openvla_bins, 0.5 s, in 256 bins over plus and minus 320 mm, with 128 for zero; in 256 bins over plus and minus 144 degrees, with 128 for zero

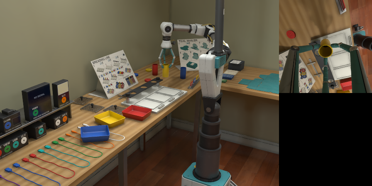R 201 -205 2657, 0 93 36, 16 35 -92, 44, tips 0 -28 198, 25 14 199, -25 15 199. Base. Camera 1794, 0 -93 -35

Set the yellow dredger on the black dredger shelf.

84 141 96 127 128 128 42 128 128 128 128 128 128 128 128 128 128 128 128
